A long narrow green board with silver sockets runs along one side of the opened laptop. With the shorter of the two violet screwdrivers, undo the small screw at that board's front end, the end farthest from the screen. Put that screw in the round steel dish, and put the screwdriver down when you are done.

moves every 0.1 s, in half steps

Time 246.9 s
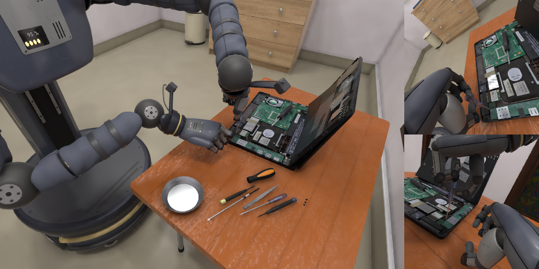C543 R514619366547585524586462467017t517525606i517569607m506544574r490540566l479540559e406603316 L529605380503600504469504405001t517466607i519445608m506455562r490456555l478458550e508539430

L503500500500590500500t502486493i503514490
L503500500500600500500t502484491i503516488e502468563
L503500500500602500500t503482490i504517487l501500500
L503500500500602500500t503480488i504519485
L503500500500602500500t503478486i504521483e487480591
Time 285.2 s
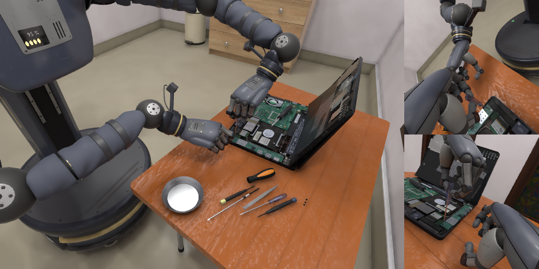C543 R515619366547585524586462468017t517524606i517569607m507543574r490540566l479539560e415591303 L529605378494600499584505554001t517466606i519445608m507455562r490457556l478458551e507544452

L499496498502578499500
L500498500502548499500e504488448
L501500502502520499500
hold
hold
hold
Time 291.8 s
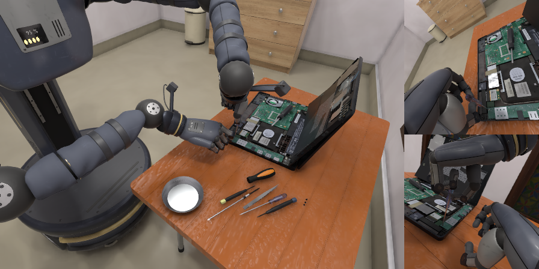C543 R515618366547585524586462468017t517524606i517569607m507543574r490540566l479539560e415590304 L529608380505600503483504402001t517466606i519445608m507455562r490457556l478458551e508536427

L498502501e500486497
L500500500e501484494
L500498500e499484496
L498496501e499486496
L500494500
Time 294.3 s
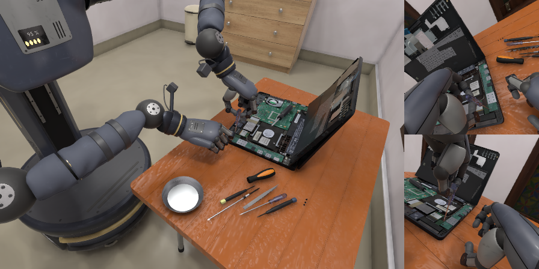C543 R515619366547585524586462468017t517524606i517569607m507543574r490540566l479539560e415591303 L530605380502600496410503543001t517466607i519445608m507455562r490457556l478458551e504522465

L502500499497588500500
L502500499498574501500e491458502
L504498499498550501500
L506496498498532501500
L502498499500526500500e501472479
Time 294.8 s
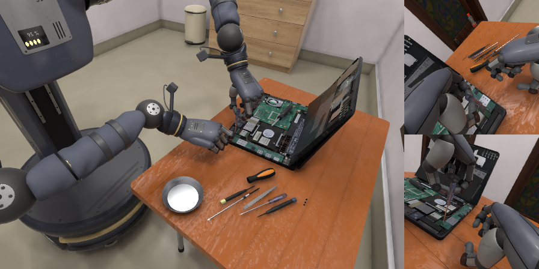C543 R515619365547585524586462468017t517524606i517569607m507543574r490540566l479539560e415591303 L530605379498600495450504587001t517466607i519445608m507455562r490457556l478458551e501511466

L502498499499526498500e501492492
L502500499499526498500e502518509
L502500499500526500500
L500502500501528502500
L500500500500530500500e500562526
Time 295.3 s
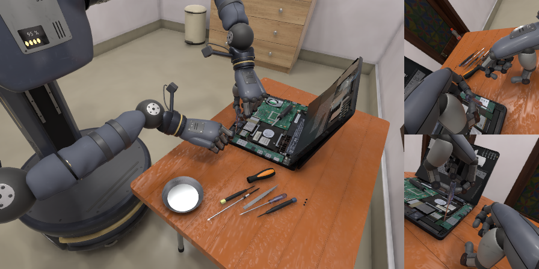C543 R515619366547585524586462468017t517524606i517569607m507543574r490540566l479539560e415591303 L530605379497600495473504596001t517466607i519445608m507455562r490457556l478458551e502518469

L499500498500542500500e501574520
L497500500500556500500
L498500501499562498500
L497498497499574498500
L497500497500594500500
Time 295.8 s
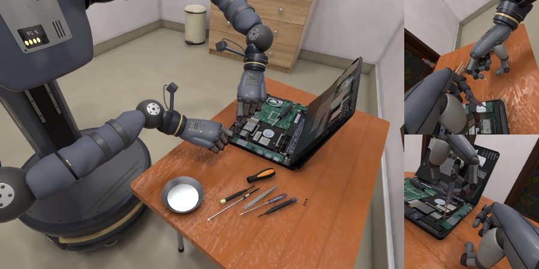C543 R515619366547585524586462468017t517524606i517569607m507543574r490540566l479539560e415591303 L529605379496600497526504596001t517466607i519445608m507455562r490457556l478458551e503533467

L497500497500608500500
L496500498500612500500e523516390
L494500499502602499500
L497498500502580499500
L498498501502552499500
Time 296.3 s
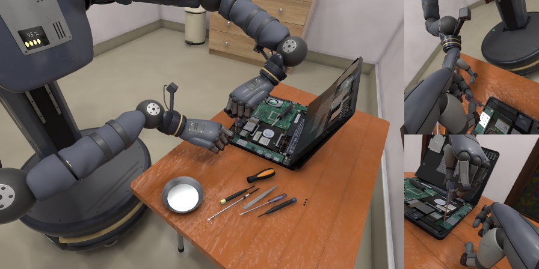C543 R515619365547585524586462468017t517524606i517569607m507543574r490540566l479539560e415591303 L528605378494600501593505536001t517466607i519445608m507455562r490457556l478458551e509539442

L501500502502524499500
hold
hold
hold
hold
L500506500
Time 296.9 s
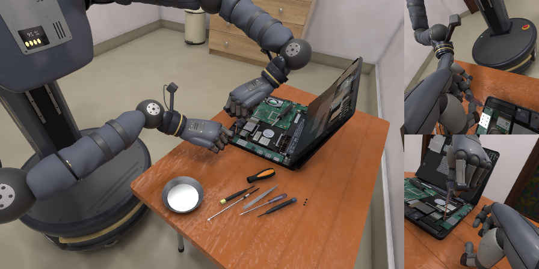C543 R515619366547585524586462468017t517524606i517569607m507543574r490540566l479539560e415591303 L529605379495600502596504526001t517466607i519445608m507455562r490457556l478458551e509539439

L500510500e499498498
L500512500e501498494
L500510500
L500508500
L500506500500498500500
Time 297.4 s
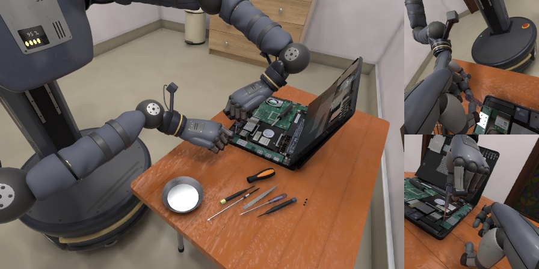C543 R515619366547585524586462468017t517524606i517569607m507543574r490540566l479539560e415591303 L529608379495600502596504526001t517466607i519445608m507455562r490457556l478458551e509539438

L500506500500490500500
L500506500500480500500
L501506502500470500500
L501506502500460500500
L501506502500456500500
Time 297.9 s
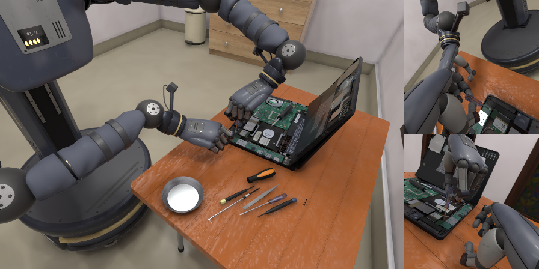C543 R515619366547585524586462468017t517524606i517569607m507543574r490540566l479539560e415591303 L529608378495600501588504547001t517466606i519445608m507455562r490457556l478458551e508540445

L501506502500454500500e495492548
L501506502500454500500
L501506502498454501500
L501506502498454501500
L500506503500454500500
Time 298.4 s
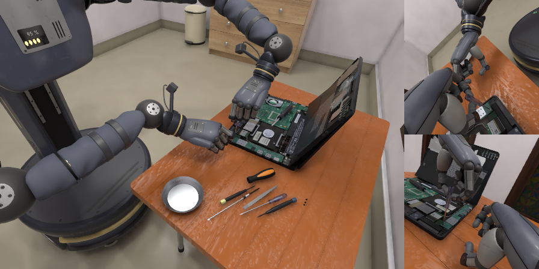C543 R515619366547585524586462468017t517524606i517569607m507543574r490540566l479539560e415591303 L529608378495600498561504579001t517466606i519445608m507455562r490457556l478458551e506538457

L500506503500454500500
L501506502500456500500e487488541
L501506502500456500500
L501506502500454500500
L501506504500454500500
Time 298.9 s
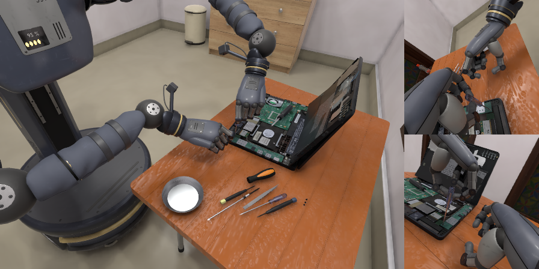C543 R515619366547585524586462468017t517524606i517569607m507543574r490540566l479539560e415591303 L530608378496600497522504597001t517466606i519445608m507455562r490457556l478458551e503535467

L500506503500454500500e492476525
L500506503500454500500
L500506503500454500500
L500506503500456500500
L500506503500456500500e495482509
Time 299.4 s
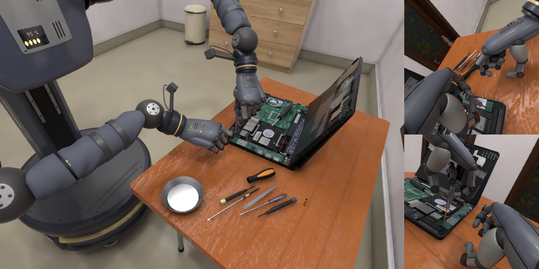C543 R515619366547585524586462468017t517524606i517569607m507543574r490540566l479539560e415591303 L530608379498600495480504598001t517466606i519445608m507455562r490457556l478458551e502527472

L498506504500454500500e495502512
L498506504500454500500
L500506503500454500500
L500506503500454500500
L500506503500454500500
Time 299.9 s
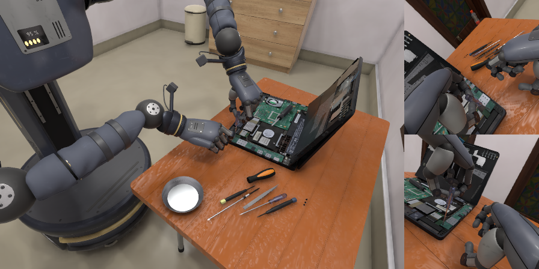C543 R515619366547585524586462468017t517524606i517569607m507543574r490540566l479539560e415591303 L530608379500600495441504581001t517466606i519445608m507455562r490457556l478458551e500529474

L500506503500454500500
L501506502500454500500
L500506503500454500500
L498506501500454500500e511508478
L498506501500454500500
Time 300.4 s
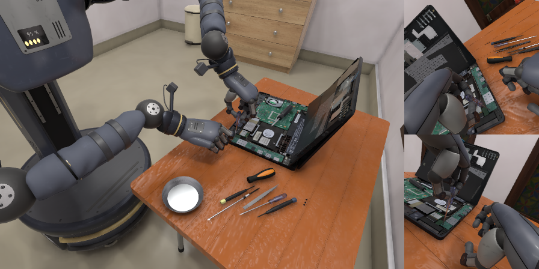C543 R515619366547585524586462468017t517524606i517569607m507543574r490540566l479539560e415591303 L530608380502600494413505549001t517466606i519445608m507455562r490457556l478458551e502534471

L498506501501454502500
L498506501501456502500
L498506501502456499500
L498506504502454499500e513508456
L498506504501454502500
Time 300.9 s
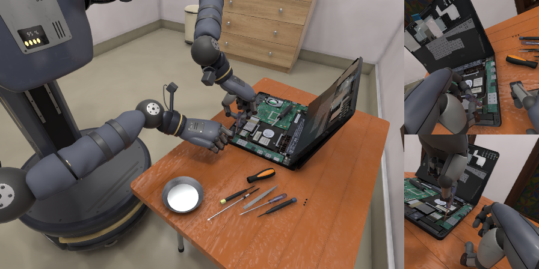C543 R515619366547585524586462468017t517524606i517569607m507543574r490540566l479539560e415591303 L530608380505600496401505509001t517466606i519445608m507455562r490457556l478458551e505536462

L497506503501454502500
L497506500500454500500
L497506500500454500500e509508451
L497506503501454502500e509494451
L498506501503454500500
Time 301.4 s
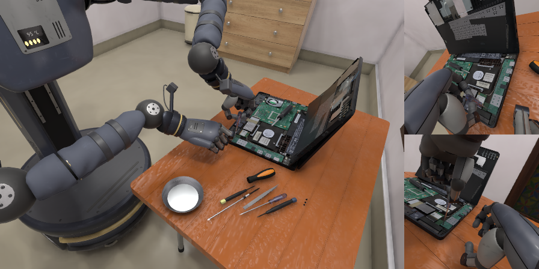C543 R515619366547585524586462468017t517524606i517569607m507543574r490540566l479539560e415591303 L530608380505600497406504466001t517466606i519445608m507455562r490457556l478458551e508537450

L498506501503454500500
L498506501501454502500
L498506501500456500500
L496506501500456500500
L497506500501454502500e499514464
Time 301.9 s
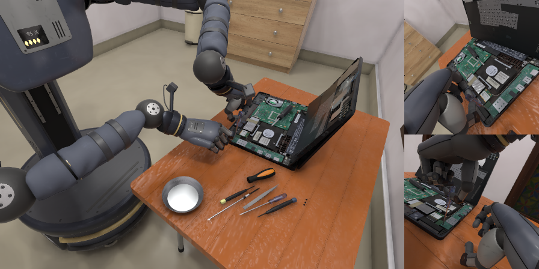C543 R515619366547585524586462468017t517524606i517569607m507543574r490540566l479539560e415591303 L529608380506600500428504431001t517466606i519445608m507455562r490457556l478458551e508541440

L497506500501454502500e501496463
L497506500500454500500e501484463
L497506500500454500500e500480459
L498506501501454502500e498478460
L500506500501456502500e498476463
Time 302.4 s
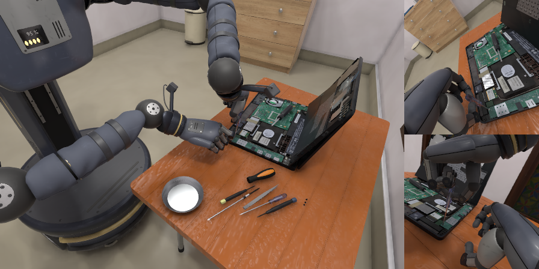C543 R515619366547585524586462468017t517524606i517569607m507543574r490540566l479539560e415591303 L529608380505600503464504407001t517466606i519445608m507455562r490457556l478458551e508537430

L500506500500464500500e498480473
Re503500497 L499506498500474500500e498484478
L499506498501486502500
L498506501e500488490
L498504501e498482494
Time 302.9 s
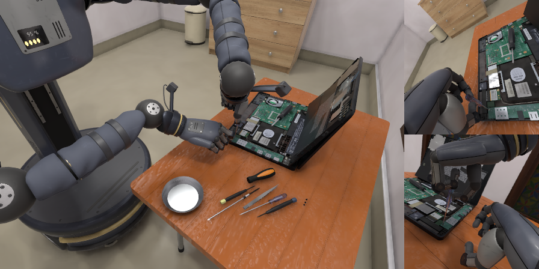C543 R515619366547585524586462468017t517524606i517569607m507543574r490540566l479539560e415591303 L529608380504600504483505402001t517466606i519445608m507455562r490457556l478458551e508532425

L500500500e499486496
L500498500e499490498
L500496500t503483490e500496503
L500494500e500496503
L500494500
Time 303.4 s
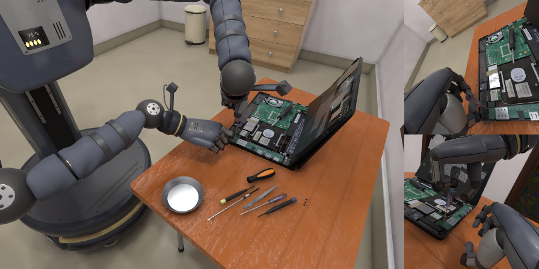C543 R515619366547585524586462468017t517524606i517569607m507543574r490540566l479539560e415591303 L529607380504600504483504402001t518466606i519445608m507455562r490457556l478458551e508530424

L500492500
L500488500
L498488501
L500490500
L500494500
